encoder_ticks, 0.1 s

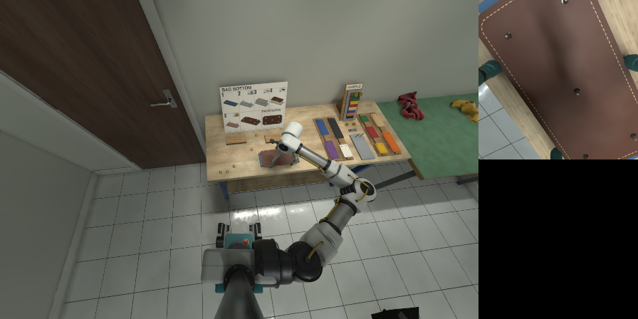R joints 83 54 -75 113 85 -99 110, 566 -260 866, -2 -2 -100, 61 -79 0, 145, tips 0 -77 201, 76 42 199, -65 35 202. Torso joints 277. Base. Camera 125 -8 1780, 44 1 -90, 1 -100 0
2997,2663,1191,3332,3018,924,3296,145,0,-77,201,76,42,199,-65,35,202,277,0,0,2048

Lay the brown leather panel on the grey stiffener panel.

2996,2664,1191,3332,3018,926,3294,150,0,-79,201,78,44,199,-68,36,202,277,0,0,2048
